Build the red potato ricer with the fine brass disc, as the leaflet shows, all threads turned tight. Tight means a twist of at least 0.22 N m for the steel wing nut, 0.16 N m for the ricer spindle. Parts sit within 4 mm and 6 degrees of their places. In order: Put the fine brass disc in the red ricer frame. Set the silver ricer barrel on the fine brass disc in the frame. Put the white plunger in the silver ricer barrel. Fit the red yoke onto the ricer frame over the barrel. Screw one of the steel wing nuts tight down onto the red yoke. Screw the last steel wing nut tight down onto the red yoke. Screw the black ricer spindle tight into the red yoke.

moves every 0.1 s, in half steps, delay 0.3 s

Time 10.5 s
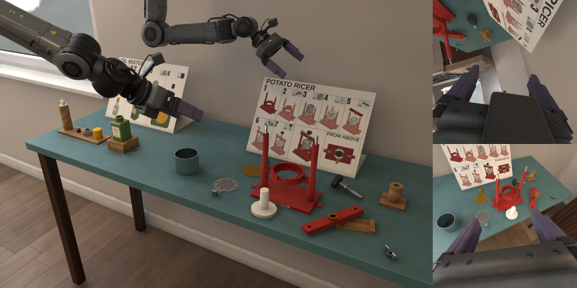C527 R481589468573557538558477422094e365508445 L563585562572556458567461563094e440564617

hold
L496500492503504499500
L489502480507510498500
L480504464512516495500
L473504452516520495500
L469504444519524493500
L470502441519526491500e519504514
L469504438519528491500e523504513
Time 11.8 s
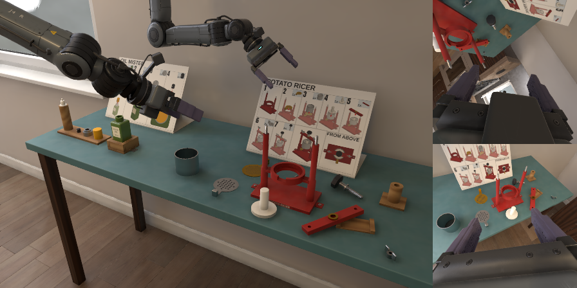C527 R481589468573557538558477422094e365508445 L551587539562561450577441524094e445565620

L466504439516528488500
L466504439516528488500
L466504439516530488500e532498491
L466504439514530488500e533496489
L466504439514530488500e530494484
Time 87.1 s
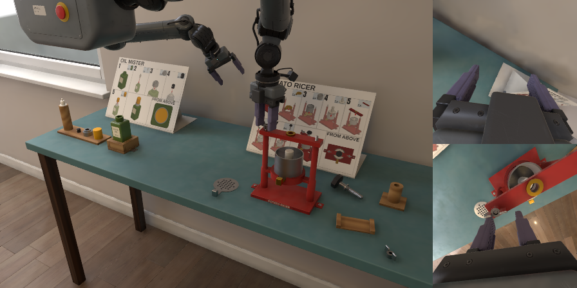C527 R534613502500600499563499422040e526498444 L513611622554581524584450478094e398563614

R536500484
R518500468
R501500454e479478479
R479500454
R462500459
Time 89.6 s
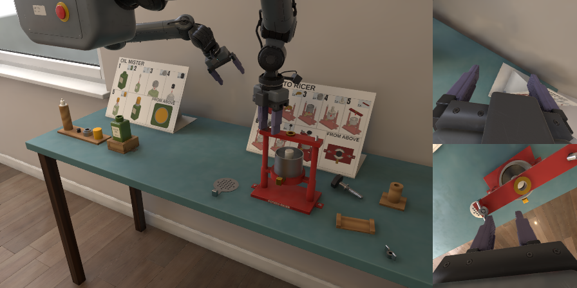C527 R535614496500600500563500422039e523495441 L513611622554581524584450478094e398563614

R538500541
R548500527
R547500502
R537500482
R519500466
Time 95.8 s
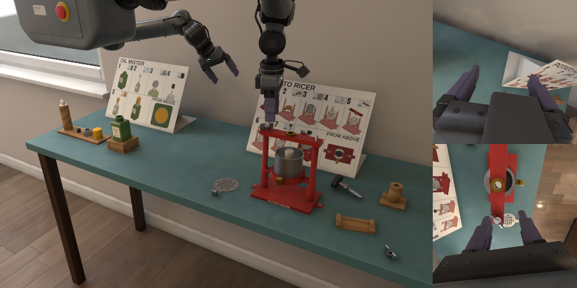C527 R538605498504600497470499405050e523495441 L506608610552583519579461453094e396564615

R538500397491500487500 L470486449512532510500
R534500397491500487500e458470479 L470486449512534510500e512484508
R530498396490500484500e458474481 L470486447512534510500e516464522
R528498396489500482500e461476484 L470484447512534508500e517452526
R527498393489500482500e465478485 L470486449512534508500e517448526
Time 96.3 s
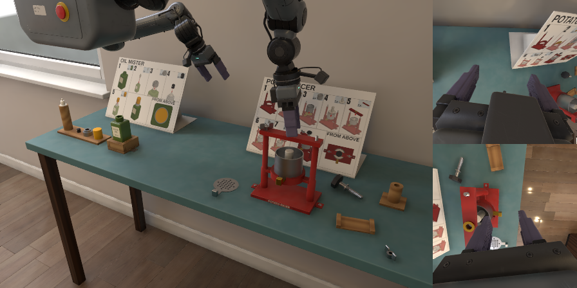C527 R550604470517598489469494405050e511484434 L498604596550586513563475426094e396564615

R522498400490500484500e466484487 L470488453510530509500e518450522
R520496408490500484500 L474488456508528507500e518456516
R514498427493500487500 L481492467505522506500e514466510
R509498450496500492500 L488494479503514505500e510476507
R505498476497500497500 L493496489e505488504
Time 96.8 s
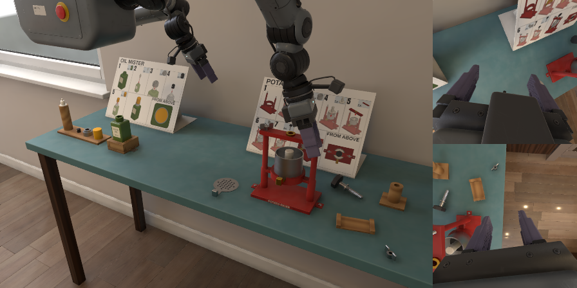C527 R557604442532592479468490406050e501478430 L489600582547588508538488408094e400552621

L499498496500502500500
hold
hold
B501500500
B510500502
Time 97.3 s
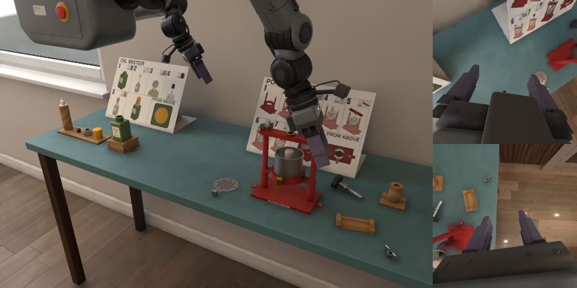C527 R559604432536590476468488406050e498477428 L487599578546589506530491405094e403547623

B524500504
B534500506
L503498505 B534499506
B523499504
R499500496
hold
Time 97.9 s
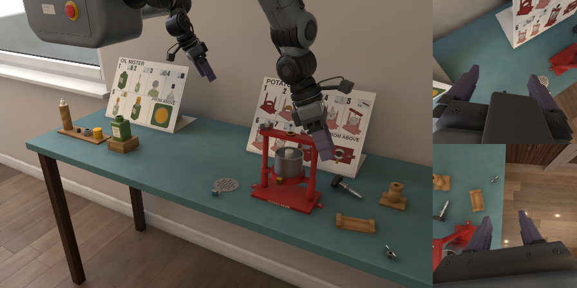C527 R564604442537590477469488406050e503477437 L491599587546589506531491405094e406547630

hold
hold
hold
hold
hold
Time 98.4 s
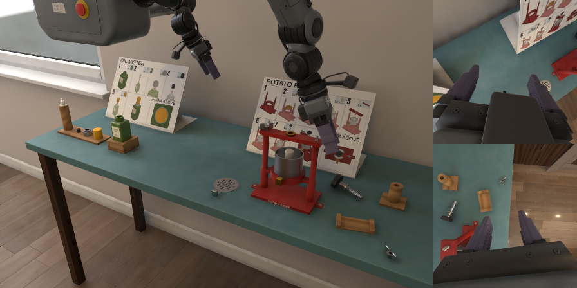C527 R568604448537590477469488406050e507477443 L494599592545589506532491406094e409547635

R500506500 L500506500
R500518500e500518500 L500518500e500518500
R500530500e498532499 L500530500e502532501
R500540500e498540499 L500540500e500540500
R500548500e504544501 L500546500e498544499
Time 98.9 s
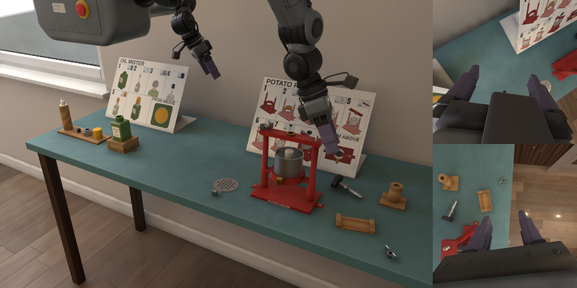C527 R568604448537590477469488406050e508477443 L494599592546589506532491406094e408547635

R500550500e506546502 L500552500e496548499
R498544499e502542501 L500546500e498544499
R500540500e500540500 L500538500e500540500
R500540500e500542500 L500538500e499540502
R500540500e500542500 L500540500e500540500
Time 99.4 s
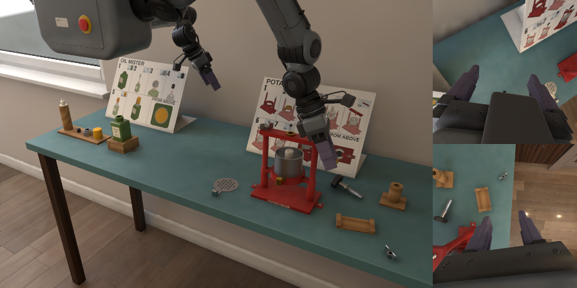C527 R568616448537590477469488406050e508489443 L494611592545589506532491406094e408559635

R500540500e500540500 L500540500e500540500
R500540500e500540500 L500540500e500540500
R500540500e500540500 L500540500e500540500
R500540500e500540500 L500540500e500540500
R500538500e500540500 L500538500e500538500
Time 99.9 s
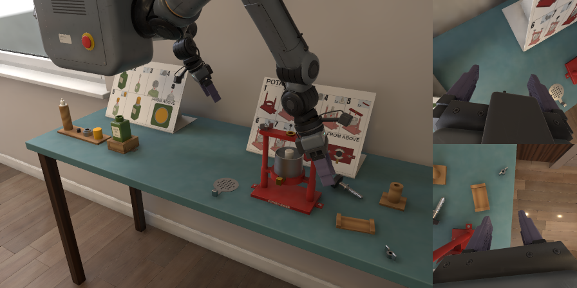C527 R568627448537590477469488406050e508500443 L494622592545589506532491406094e408570635

R500538500e500538500 L500538500e500538500
R500536500e498536499 L500536500e500536500
R500528500e494532500 L500528500e502532501
R500516500e492520500 L500516500e504522501
hold
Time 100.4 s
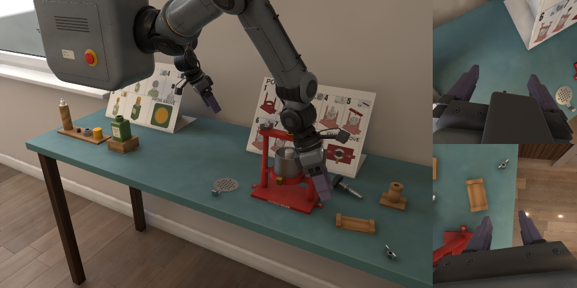C527 R568638448537590477469488406050e509511443 L494633592546589506532491406094e408581635

hold
hold
hold
hold
R513506493500494506500
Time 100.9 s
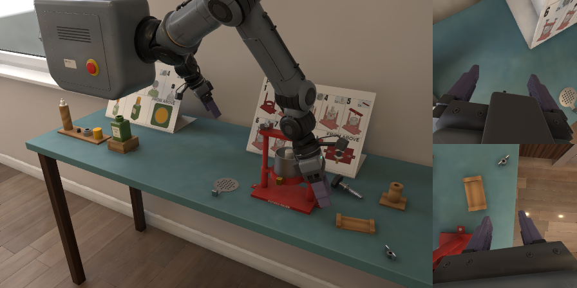C527 R568642448537590477469488406050e507516443 L494637592546589506532491406094e408586635

R528514485501486511500
R542520479500480515500
R553526472500474521500
R558528470501470523500
R559526470504470522500
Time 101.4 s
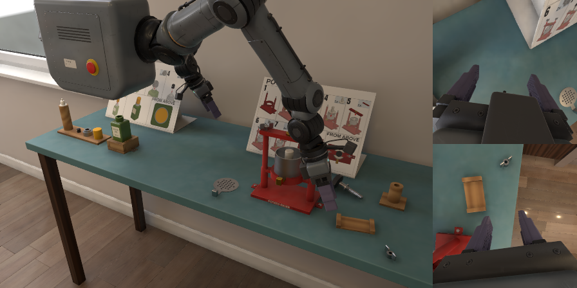C527 R572644445533592480477487404050e510517443 L494637592545589506532491406094e408586635

R558526470504470520500
R558528468504470520500
R558528468504470520500
R559528470507470519500
R558526470507470517500
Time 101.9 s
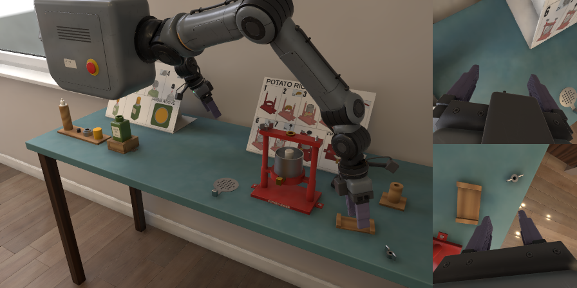C527 R588652437518598489508488401050e524526450 L494637592546589506532491406094e408586635

R551522472506472514500
R538516478505480510500
R528510485505480506500
R515504492501456503500
R505502497500426500500
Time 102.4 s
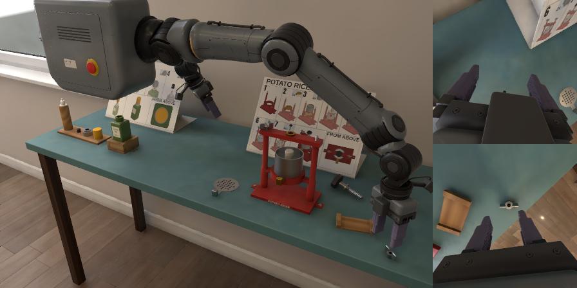C527 R603659429502600499536498407050e538547461 L494637592546589506532491406094e408586635

R500500500501414498500
R500500500499412497500
R501500498498412499500
R500500500500412500500
R499500502500410500500
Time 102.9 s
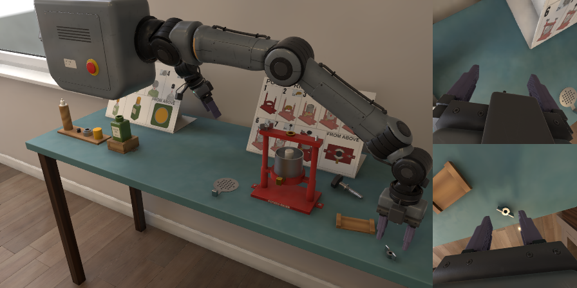C527 R606660428500600500582500443050e541555465 L494637592545589506532491406094e408586635

R500500500500418500500
R500500500500450500500
hold
R500500500500498500500
hold
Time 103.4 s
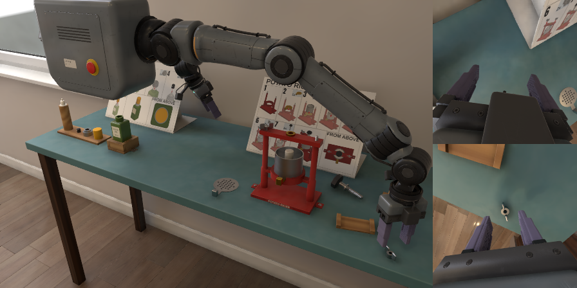C527 R606660428500600500598500519050e541554465 L494638592545589506532491406094e408586635

R500502500
R503516499500504500500
R503530499500506500500
R500538500
R500538500
R501534503
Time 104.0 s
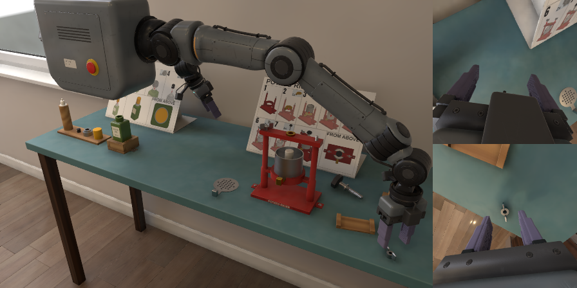C527 R606662428500600500598500521050e541556466 L494637592546589506532491406094e408586635

R500526500500500500500
R499514497
hold
hold
R500500500500500500460
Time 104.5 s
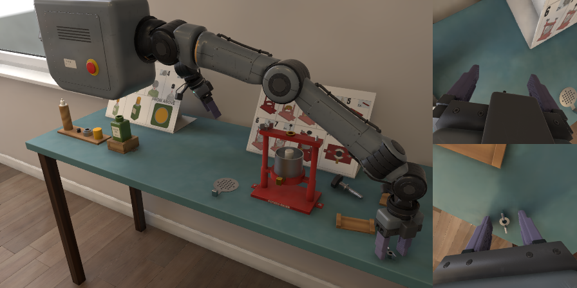C527 R606671428500600500598500520050e540568467 L494638592545589506532491406094e408586635

R500502500500500500460
R500502500500500500460
hold
hold
R500498500500500500460
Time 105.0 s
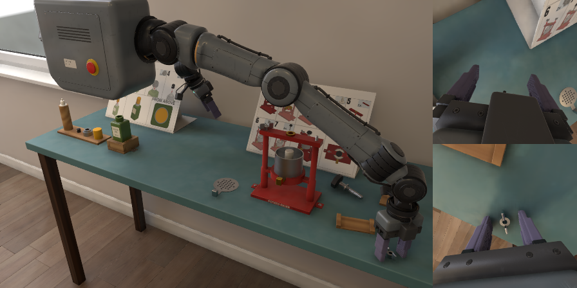C527 R606672427500600500598500520050e540569467 L494638592545589506532491406094e408586635

hold
hold
hold
hold
R503480505
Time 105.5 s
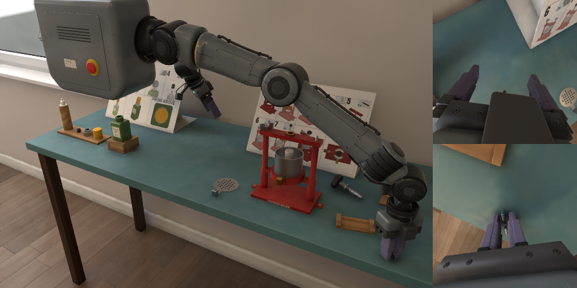C527 R606671428500600500598500520017e540569467 L494638592545589506532491406094e408586635

R501458504
R496450507500502500500
R485456516499504502500
R478458525499506502500
R477452535499508502500
R471440547502508501500
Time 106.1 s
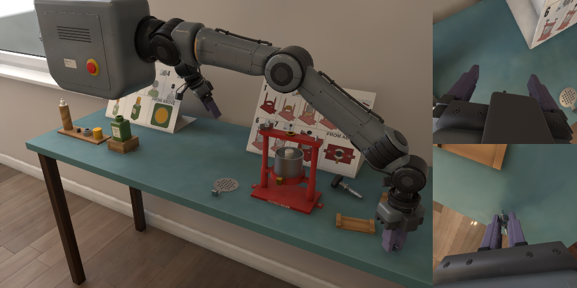C527 R606664429501600500598499519017e541557466 L494637592546589506532491406094e408586635

R465432558502510501500
R462430562499512502500
R462430562499512502500
R462430562502514501500
R462430562502514501500
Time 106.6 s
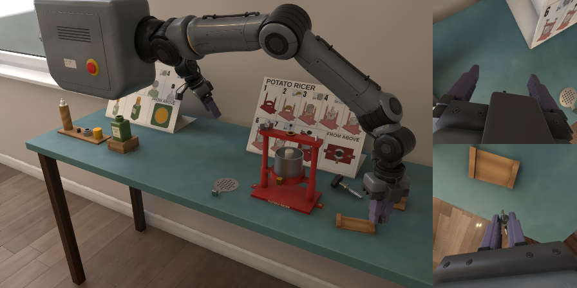C527 R598649440501600500599499511017e535535460 L494638592545589506532491406094e408586635

R462432562501512503500
R462434564501514503500
R461436565500516500500e457458489
R460438567500516500500e457470483
R458442569502514501500
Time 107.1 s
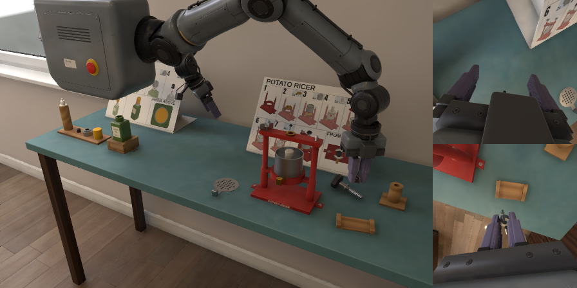C527 R587630457500600500600500500017e524514457 L494638592545589506532491406094e408586635

R457448571502512501500
R457458571501512503500
R461472565501510503500
R471486552502506501500
R482496532500504500500
